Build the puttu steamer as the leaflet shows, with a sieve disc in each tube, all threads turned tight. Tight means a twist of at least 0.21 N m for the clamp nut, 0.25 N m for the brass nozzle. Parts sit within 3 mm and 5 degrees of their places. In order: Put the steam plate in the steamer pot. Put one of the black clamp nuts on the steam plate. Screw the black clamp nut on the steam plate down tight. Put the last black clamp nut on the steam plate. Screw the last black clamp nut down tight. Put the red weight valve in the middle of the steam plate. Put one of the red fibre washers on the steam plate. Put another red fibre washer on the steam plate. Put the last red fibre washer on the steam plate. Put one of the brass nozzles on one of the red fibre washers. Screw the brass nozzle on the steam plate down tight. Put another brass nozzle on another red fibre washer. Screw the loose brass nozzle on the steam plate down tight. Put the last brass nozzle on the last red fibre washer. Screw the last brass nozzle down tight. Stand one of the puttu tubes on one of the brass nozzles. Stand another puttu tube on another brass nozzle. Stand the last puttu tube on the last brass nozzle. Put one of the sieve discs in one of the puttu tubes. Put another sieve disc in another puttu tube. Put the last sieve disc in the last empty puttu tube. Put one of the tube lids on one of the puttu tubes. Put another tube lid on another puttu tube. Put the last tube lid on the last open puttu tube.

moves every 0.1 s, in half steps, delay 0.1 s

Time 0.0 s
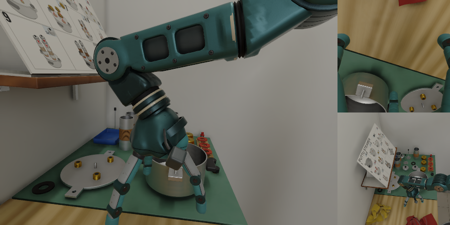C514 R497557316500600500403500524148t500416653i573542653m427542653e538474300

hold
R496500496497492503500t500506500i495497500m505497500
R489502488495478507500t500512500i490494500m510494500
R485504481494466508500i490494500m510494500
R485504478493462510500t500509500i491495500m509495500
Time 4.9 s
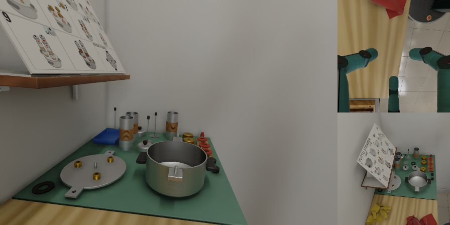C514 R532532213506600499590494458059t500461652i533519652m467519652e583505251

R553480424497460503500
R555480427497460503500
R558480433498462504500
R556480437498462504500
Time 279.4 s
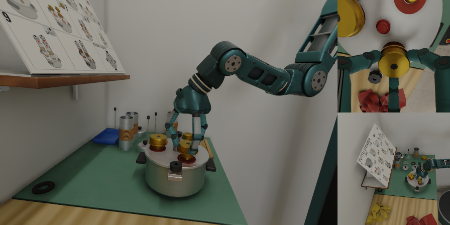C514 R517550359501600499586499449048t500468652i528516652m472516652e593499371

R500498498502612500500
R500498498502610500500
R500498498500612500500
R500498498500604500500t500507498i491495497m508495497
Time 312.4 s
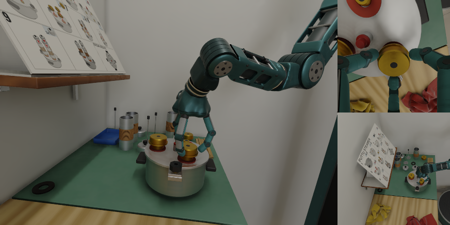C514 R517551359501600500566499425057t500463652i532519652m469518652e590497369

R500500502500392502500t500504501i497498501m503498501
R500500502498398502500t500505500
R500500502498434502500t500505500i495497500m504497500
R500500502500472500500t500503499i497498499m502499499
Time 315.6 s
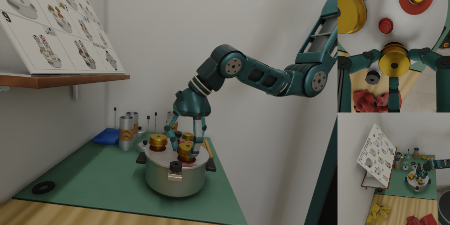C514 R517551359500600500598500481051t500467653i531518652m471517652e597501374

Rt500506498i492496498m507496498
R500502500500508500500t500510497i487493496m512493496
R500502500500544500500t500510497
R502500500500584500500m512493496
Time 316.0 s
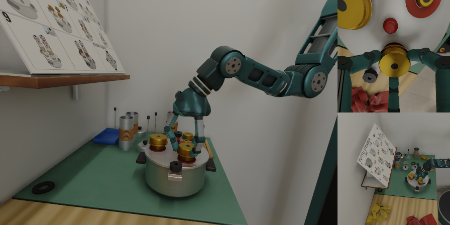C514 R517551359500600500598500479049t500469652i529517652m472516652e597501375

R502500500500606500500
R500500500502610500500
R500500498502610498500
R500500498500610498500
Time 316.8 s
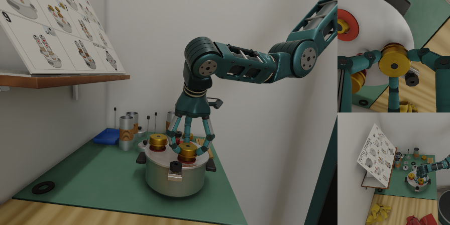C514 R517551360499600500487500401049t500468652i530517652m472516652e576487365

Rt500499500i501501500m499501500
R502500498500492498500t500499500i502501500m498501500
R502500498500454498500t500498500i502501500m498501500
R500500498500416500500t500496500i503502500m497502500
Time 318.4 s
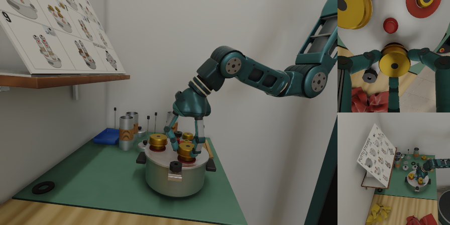C514 R517551359500600500597500475049t500468652i529517652m472516652e597501374

R500500500500578500500
R500500500500576500500i488493496
R500500500500550500500
hold
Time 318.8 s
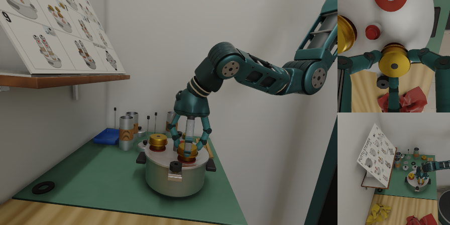C514 R517552359500600500575500433048t500469652i529517652m472516652e592498371

R500498500500504500500
hold
hold
Rt500512496i485491494m515492494
Rt500519493i476486489m523487489
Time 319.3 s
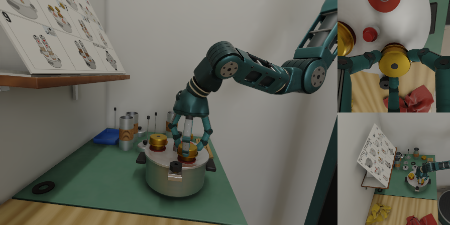C514 R517551359500600500573500432048t500469652i529517652m472516652e592498370

R500500500500502500500t500521491i473485487m526485487
R502502500500514500500
R502504500500528500500
R502504500500534500500
R502504500500536500500
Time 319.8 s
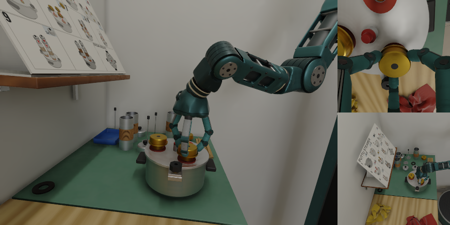C514 R517552359499600500564500423047t500469652i529517652m473516652e589497369

R502504498500536500500
R502504498500538498500
R502504498500536498500
R502504498500536500500
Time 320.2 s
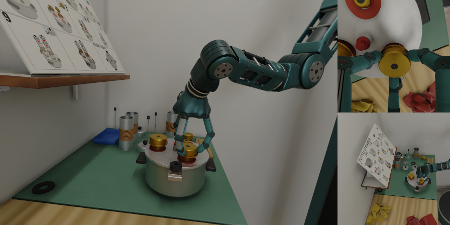C514 R517552359500600500543500410047t500469652i529517652m473516652e585494367

R502502498500536500500
R502502498500538500500
R500504498500538498500
R502502498500536498500
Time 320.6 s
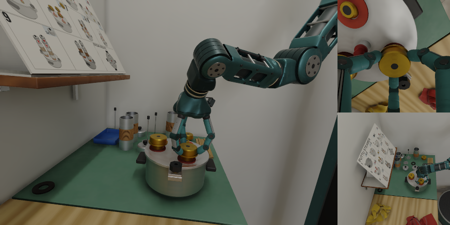C514 R517552359499600500519500402047t500469652i529517652m473516652e581491366

R502502498500524500500
hold
R502502500500506500500
hold
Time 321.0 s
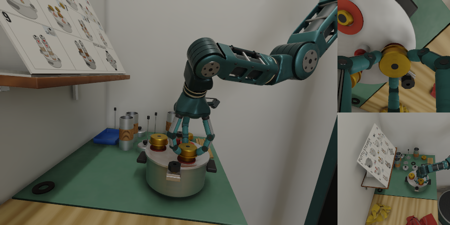C514 R516552359499600500508500400047t500470652i529517652m473516652e580490365

Rt500515494i479488491m520489491
Rt500505499i493496498m507496498
Rt500499500i501500500m499500500
Rt500499500
Rt500498500i501501500m499501500
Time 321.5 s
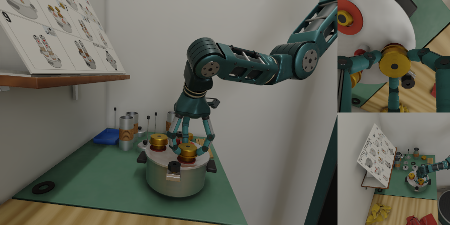C514 R517552359499600500507500400050t500468652i530517652m471516652e580489365

Rt500498500i502501500m499501500
Rt500494500i505503500m496503500
Rt500494500m495503500
Ri502501500
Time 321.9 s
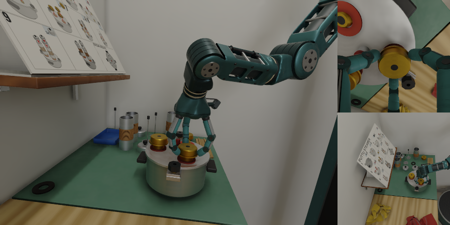C514 R517552359500600500506500400057t500464652i533519652m469518652e579489365

hold
R500498500
R500486500
R500472500
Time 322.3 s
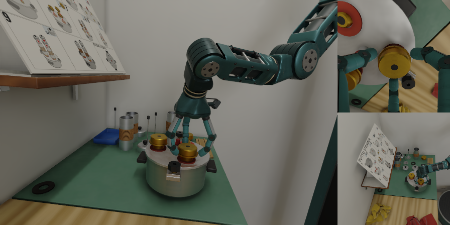C514 R517551359500600500505500400063t500460652i534520652m465520652e580489365

R500464500
R500466500
R500478500
hold
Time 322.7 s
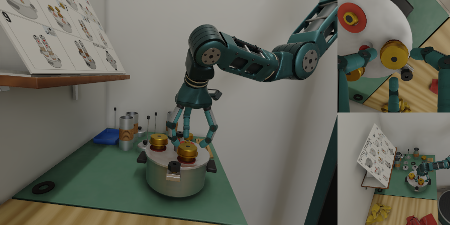C514 R517545359499600500506500400063t500460652i534520652m465520652e580489365

hold
hold
R501492518499502496500t500497500i502501500m498501500
R503486542497502494500
R506484572497504492500
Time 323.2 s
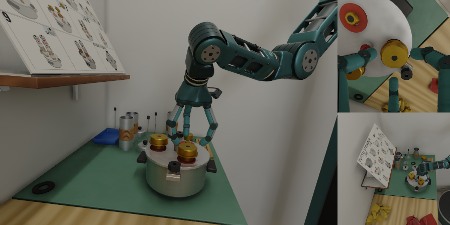C514 R517544361501600500505500400065t500459652i535520652m465520652e579490367

R512488593497506492500
R514492605497508492500
R517496609499506494500
R517500607501506496500
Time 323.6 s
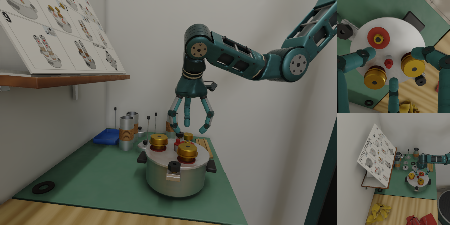C514 R519541380506600497501497400067t500458652i536521652m464521652e581493377

R517502607501506496500
R518504604501504496500
R519504606501504496500
R518504604501502496500
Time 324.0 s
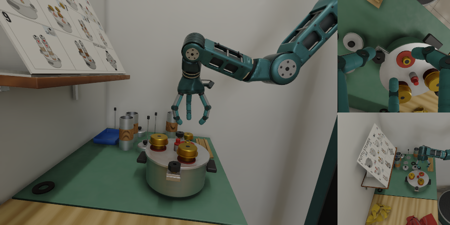C514 R523542402509600497497497400067t500458652i536521652m464521652e583494386

R518504600501502496500
R516504578501500496500
R512504555501498496500
R507502527
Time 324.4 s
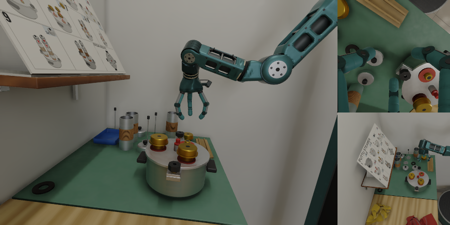C514 R527543421512599496496497400067t500458652i536521652m464521652e583494393

hold
hold
hold
hold
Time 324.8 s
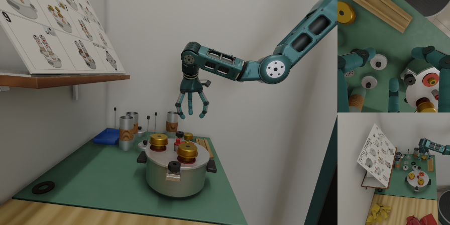C514 R527543423513599497497497400067t500458652i536521652m464521652e583494394

R500502500
R500510500e498510500
R500526500e498526500
R500542500e498540500
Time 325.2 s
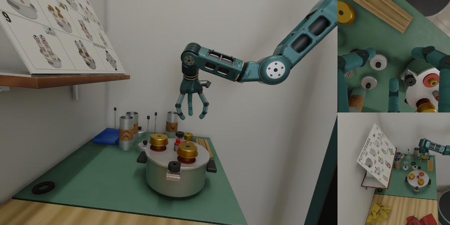C514 R527545423513599497497497400067t500458652i536521652m464521652e583496394

R500550500e500544500
R500548500e500542500
R500538500e498540500
R500520500e498530500
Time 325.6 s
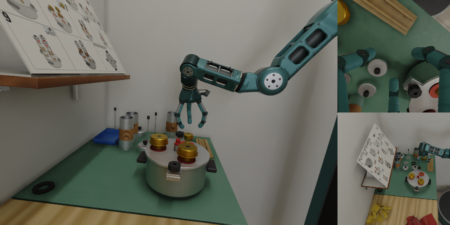C514 R527555423513599497497497400067t500458652i536521652m464521652e583505394

R500504500
hold
hold
hold
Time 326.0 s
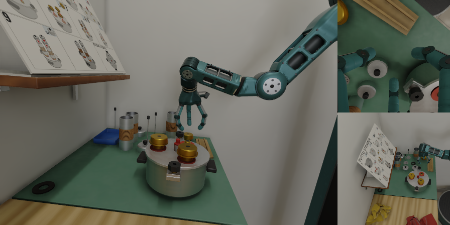C514 R527555423513599497497497400067t500458652i536521652m464521652e583507394

R503506518500504502500
R505512540503506506500
R508524568503512508500
R511532587503516508500
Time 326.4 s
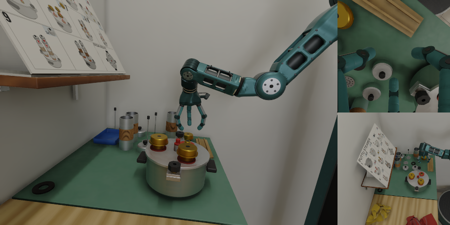C514 R528558430510599498493499400067t500458652i536521652m464521652e584507397

R511536598501518508500
R509534600503516508500
R511530598503514508500
R512526591503512508500
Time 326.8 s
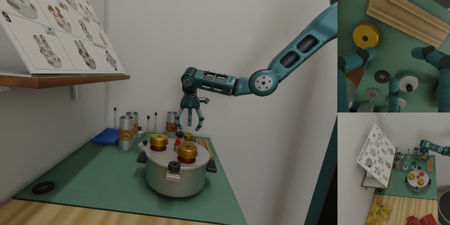C514 R530565450505600498481499402067t500458652i536521652m464521652e584504406

R510520571503510508500
R507514550503508508500
R504506526
hold
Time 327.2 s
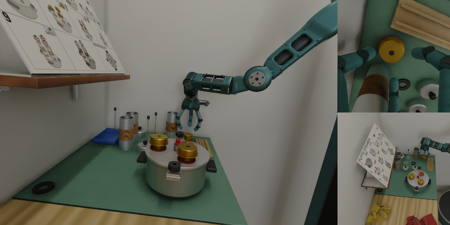C514 R531568461500600499476499403067t500459652i536521652m464521652e583502411

R501500504
R501500504500502500500
Rt500498501
hold
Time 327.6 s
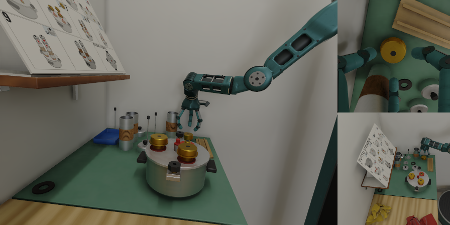C514 R531568461500600500475500403067t500459653i536521652m464521652e583502411

R502502502
R503516504t500498500
R503530504
R503538506
R501540506498498500500
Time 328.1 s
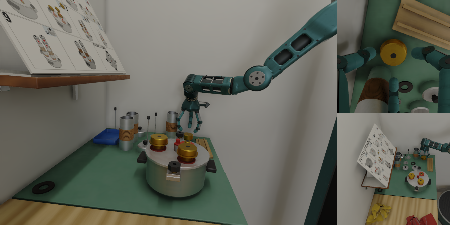C514 R532572462500600500475501403067t500458653i536521652m464521652e583501412

R501538506
R501532506
R501520506t500505499i496498500m504498500
Rt500506499
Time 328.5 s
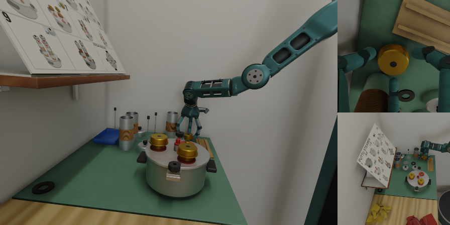C514 R532579462500600501475501403067t500458653i536521652m464521652e581500413

Rt500506500
Rt500504500i496498500m504498500
Rt500504500i496498500m504498500
Rt500505500
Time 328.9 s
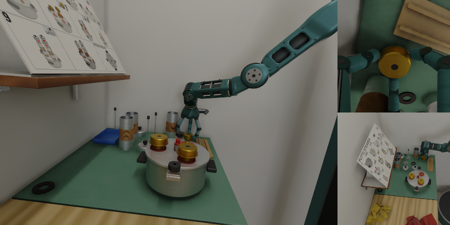C514 R532579462500600500475500403055t500466652i531518652m468518652e581500413

Rt500505500i496498500m504498500
Rt500504500i501500500m499500500
R500500500t500503499i494497499m506497499
Rt500508497i488493496m512493496
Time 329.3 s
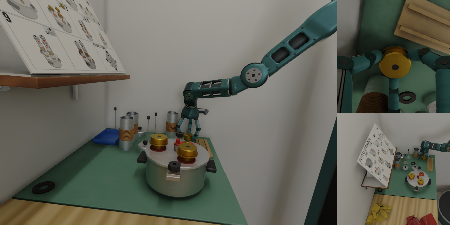C514 R532579463500600500476500403051t500470653i531518652m469518652e581499414

Rt500512495i482490493m518490493
hold
R500494500m516491494
R500484500m516491494
R500476500
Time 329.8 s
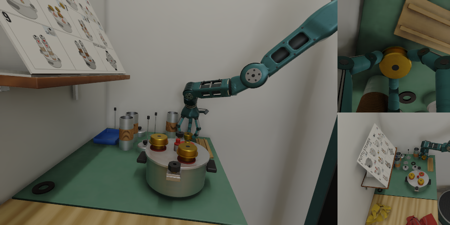C514 R532579462500600499476500403048t500471652i529517652m471517652e581499413

R500474500
R500480498
R502490498
hold
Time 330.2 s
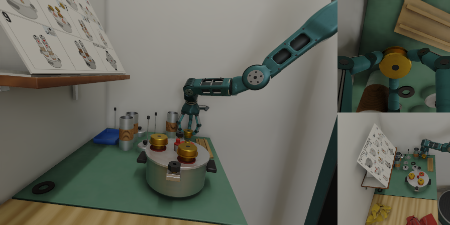C514 R532574462500600500476500403048t500471652i529517652m471517652e583501412

hold
hold
R496488489500488500500
R495476470500476500500
R495460448500468502500
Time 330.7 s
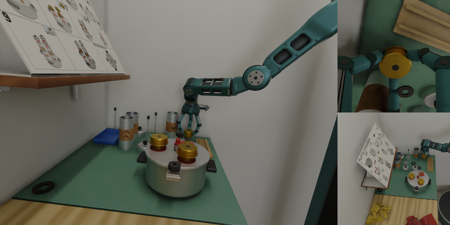C514 R531573461500600499481499402048t500471652i529517652m471517652e585504410

R495448434500464502500
R495440426500464500500
R493440426500464500500i483491494m517492494
R494450440500468500500i483491494m517492494
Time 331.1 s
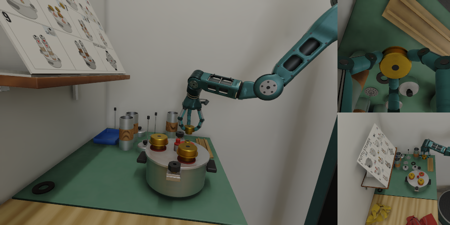C514 R530562447500600500505500400048t500471652i529517652m471517652e592510401

R495464458500472500500i483492494m517492494
R496482478500484500500i483492494m517492494
Ri483492494m517492494
Ri483492494m517492494
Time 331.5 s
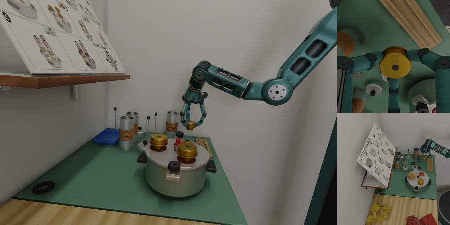C514 R529556440499600501521501402048t500471652i529517652m471517652e594512398

R500498502i483492494m517492494
Ri483492494m517492494
R500488500i483492494m517492494e500490500
R500472500i483492494m517492494e500472500
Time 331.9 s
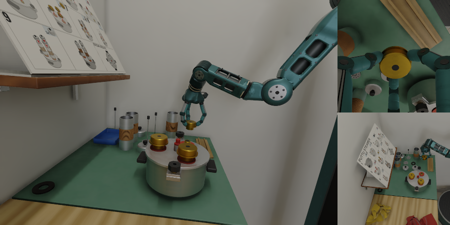C514 R529556440499600500521501402048t500471652i529517652m471517652e594511399

R500456500i483492494m517492494e500458500
R500450500i483492494m517493494e500454500
R500452500i483492494m517493494e500456500
R500462500i483492494m517493494e500458500
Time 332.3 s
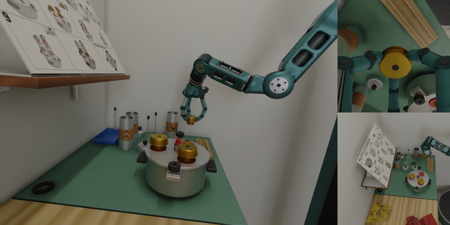C514 R529547440499600501521501402048t500471652i529517652m471517652e594502399

R500480500i483492494m517493494e502474500
Ri483492494m517493494
Ri483492494m517493494
Ri483492494m517493494
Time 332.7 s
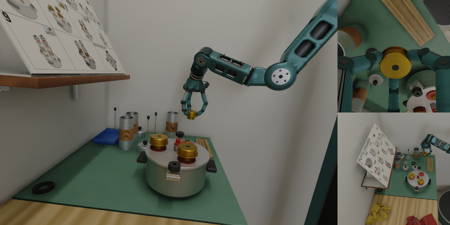C514 R529544440499600500521501402048t500471652i529517652m471517652e594499399

Ri482492494m517493494
R500496498i482492494m517493494
R498496488500490500500i482492494m517493494
R496496474500476500500i482492494m517493494
R492494455500468500500i482492494m518493494
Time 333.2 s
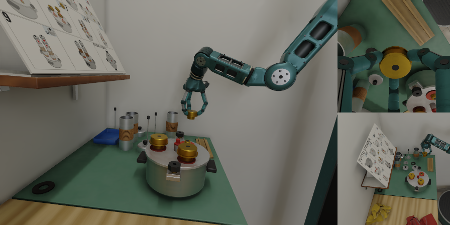C514 R529543439499600500525501403048t500471652i529517652m471517652e595500398

R491492435500464500500i482492494m518493494
R488492419500464500500i482493494m518493494
R485490411500462500500i482493494m518493494
R483488405498462498500i482493494m518493494
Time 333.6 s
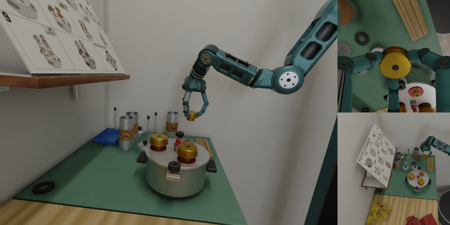C514 R527542425499600501549501413048t500471652i529517652m471517652e598502392

R483488403498462498500i482493494m518494494
R483488401498464500500i482493494m518494494
R483488405500464500500i482493494m518494494
R483488412500462500500i482493493m518494494
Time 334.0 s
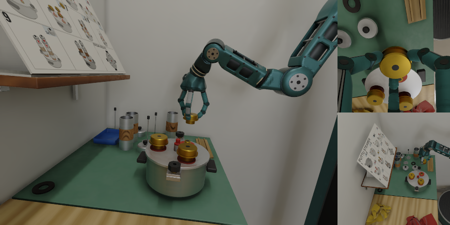C514 R523539405499600500570501429048t500471652i529517652m471517652e598502386

R484488420498462500500i482493493m518494494
R486488431498464500500i482493494m518494494
R488490445498466500500i482493494m518494494
R493494463500468500500i482493494m518494494
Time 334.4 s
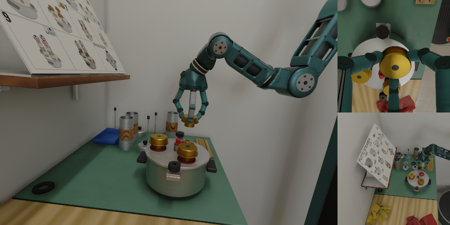C514 R520537389500600500586500450048t500471652i529517652m471517652e597502383

R496498478500470500500i482493494m518494494
R500508490498480500500i482493494m518494494
R500520498498492500500i482493494m518494494
R502520502i482493494m518494494
